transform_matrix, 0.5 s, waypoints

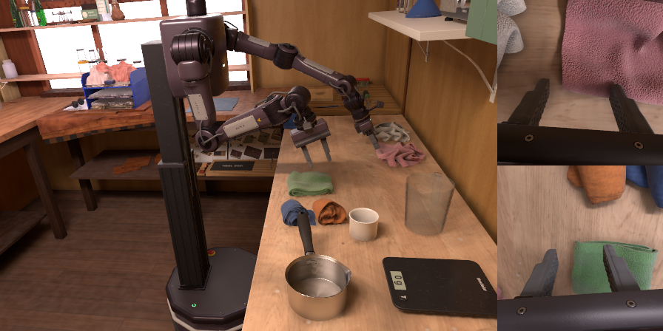R 470 -315 1030, 31 0 -95, -94 -17 -30, 48. L 735 132 905, 47 -4 -88, -9 -100 0, 65. Base. Camera 404 -1392 1514, -13 90 -42, 99 11 -7
right matrix: 0.164 -0.937 0.308 0.470 -0.985 -0.172 0.004 -0.315 0.049 -0.304 -0.951 1.030; gripper: 0.048
left matrix: 0.879 -0.088 0.468 0.735 -0.077 -0.996 -0.043 0.132 0.470 0.002 -0.882 0.905; gripper: 0.065
base: 0.000 0.000 0.000

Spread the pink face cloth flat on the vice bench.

right matrix: 0.164 -0.937 0.308 0.471 -0.985 -0.172 0.003 -0.315 0.050 -0.304 -0.952 1.030
left matrix: 0.879 -0.088 0.468 0.738 -0.077 -0.996 -0.043 0.131 0.470 0.002 -0.883 0.900; gripper: 0.055
base: 0.000 -0.001 0.000
